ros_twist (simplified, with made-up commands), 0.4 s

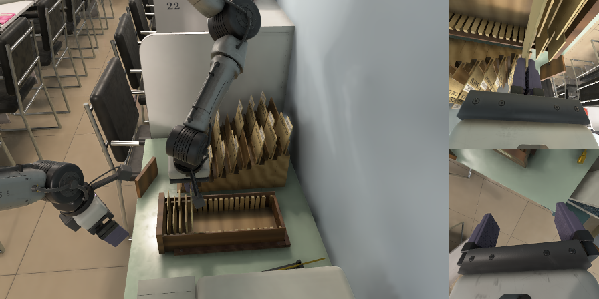R 275 11 197, 2 39 -92, 100 -5 0, 94. L 271 244 158, -25 20 -95, -62 -78 0, 3. Base. Camera 800 -163 780, -56 56 -61, 70 71 1

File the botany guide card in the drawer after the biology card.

right_twist: {linear: {x: 0.000, y: 0.000, z: 0.000}, angular: {x: 0.00, y: 0.00, z: 0.00}}
right_gripper: {position: 0.094}
left_twist: {linear: {x: 0.000, y: 0.001, z: -0.107}, angular: {x: 0.00, y: 0.00, z: 0.00}}
left_gripper: {position: 0.000}
cmd_vel: {linear: {x: 0.000, y: 0.000}, angular: {z: 0.000}}
